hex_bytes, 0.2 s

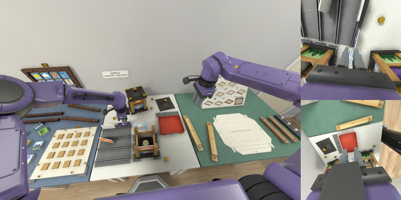R 242 398 350, 0 100 0, 9 0 -100, 22. L -169 588 352, 0 100 0, -15 0 99, 17. Base. Camera 701, 0 74 67, 100 0 0

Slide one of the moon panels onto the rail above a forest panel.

800800800800800800C39855835842800800800D2A800800800
